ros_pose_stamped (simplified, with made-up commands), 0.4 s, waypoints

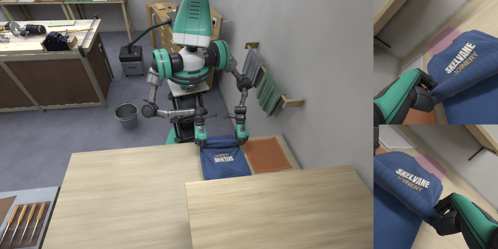R 442 -60 117, 1 -1 -100, 99 -17 1, 3, tips 22 42 123, 23 62 126, 4 57 125, -12 52 122, -27 54 109. L 505 167 117, 1 0 -100, -99 17 -1, 5, tips 13 -40 123, 21 -60 125, 4 -61 125, -13 -57 122, -28 -57 109. Base. Camera 1050 -403 1126, -60 23 -77, 33 95 2
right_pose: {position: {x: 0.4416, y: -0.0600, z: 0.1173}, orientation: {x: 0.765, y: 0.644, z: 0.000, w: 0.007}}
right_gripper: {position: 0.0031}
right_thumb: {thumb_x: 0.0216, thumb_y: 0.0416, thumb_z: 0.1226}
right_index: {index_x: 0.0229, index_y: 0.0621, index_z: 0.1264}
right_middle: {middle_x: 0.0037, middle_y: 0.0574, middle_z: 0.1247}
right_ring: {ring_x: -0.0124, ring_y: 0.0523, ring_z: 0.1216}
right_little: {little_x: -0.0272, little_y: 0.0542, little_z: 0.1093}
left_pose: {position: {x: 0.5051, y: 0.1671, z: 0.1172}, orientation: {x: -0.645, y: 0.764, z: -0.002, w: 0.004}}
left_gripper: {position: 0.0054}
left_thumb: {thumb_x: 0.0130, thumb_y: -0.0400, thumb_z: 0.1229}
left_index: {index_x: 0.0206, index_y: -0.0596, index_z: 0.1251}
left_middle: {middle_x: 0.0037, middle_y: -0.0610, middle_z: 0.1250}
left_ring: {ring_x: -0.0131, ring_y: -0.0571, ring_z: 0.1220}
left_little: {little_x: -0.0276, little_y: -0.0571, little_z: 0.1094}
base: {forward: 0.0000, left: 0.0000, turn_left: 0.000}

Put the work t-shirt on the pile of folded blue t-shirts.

right_pose: {position: {x: 0.4126, y: -0.0554, z: 0.0933}, orientation: {x: 0.765, y: 0.643, z: -0.023, w: -0.022}}
right_gripper: {position: 0.0000}
right_thumb: {thumb_x: 0.0189, thumb_y: 0.0648, thumb_z: 0.1116}
right_index: {index_x: 0.0203, index_y: 0.0421, index_z: 0.1187}
right_middle: {middle_x: 0.0043, middle_y: 0.0499, middle_z: 0.1211}
right_little: {little_x: -0.0271, little_y: 0.0542, little_z: 0.1093}
left_pose: {position: {x: 0.4805, y: 0.1702, z: 0.0950}, orientation: {x: -0.644, y: 0.764, z: 0.027, w: -0.019}}
left_gripper: {position: 0.0000}
left_thumb: {thumb_x: 0.0182, thumb_y: -0.0645, thumb_z: 0.1113}
left_index: {index_x: 0.0198, index_y: -0.0455, index_z: 0.1195}
left_middle: {middle_x: 0.0044, middle_y: -0.0529, middle_z: 0.1221}
left_ring: {ring_x: -0.0124, ring_y: -0.0553, ring_z: 0.1213}
left_little: {little_x: -0.0275, little_y: -0.0571, little_z: 0.1094}
base: {forward: -0.0001, left: 0.0000, turn_left: 0.000}
